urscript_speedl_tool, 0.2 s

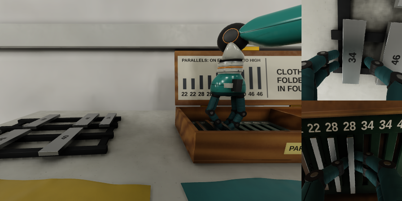R 213 146 344, 0 100 -3, 100 0 1, 3, tips 0 -11 145, 12 9 146, -12 9 146. L -448 158 268, 0 100 1, 100 0 8, 45, tips 0 32 146, 12 -31 147, -12 -30 147. Base. Head 0 12. Camera 184, 0 21 98, 100 0 0

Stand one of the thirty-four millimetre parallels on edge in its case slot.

speedl(in_tool([0.000, 0.000, 0.000, 0.00, 0.00, 0.00]), a=5) # right
rq_move(255) # right
set_thumb([0.000, 0.000, 0.000]) # right
set_index([0.000, 0.000, 0.000]) # right
set_middle([0.000, 0.000, 0.000]) # right
speedl(in_tool([0.001, 0.002, 0.006, 0.00, 0.00, 0.00]), a=5) # left
rq_move(162) # left
set_thumb([0.000, 0.000, 0.000]) # left
set_index([0.000, 0.000, 0.000]) # left
set_middle([0.000, 0.000, 0.000]) # left
set_base([0.000, 0.000, 0.00])
set_head([0.00, 0.00])
